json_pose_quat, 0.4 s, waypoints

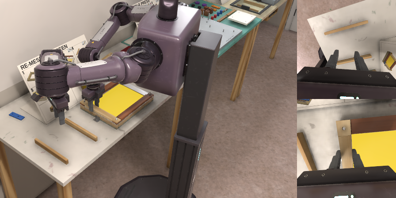R 378 -2 47, 0 0 -100, -25 -97 0, 29. L 395 254 167, 0 0 -100, 82 -57 0, 42. Base. Camera -291 1163 1131, 25 -75 -61, -93 -37 7
{"right": {"position": [0.378, -0.002, 0.047], "rotation": [0.000, 0.992, -0.128, 0.000], "gripper": 0.029}, "left": {"position": [0.395, 0.254, 0.167], "rotation": [0.001, -0.886, -0.464, 0.000], "gripper": 0.042}, "base": [0.000, 0.000, 0.000]}

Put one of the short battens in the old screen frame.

{"right": {"position": [0.379, 0.000, 0.047], "rotation": [-0.002, 0.992, -0.127, 0.000], "gripper": 0.044}, "left": {"position": [0.396, 0.255, 0.167], "rotation": [0.002, -0.886, -0.464, 0.000]}}
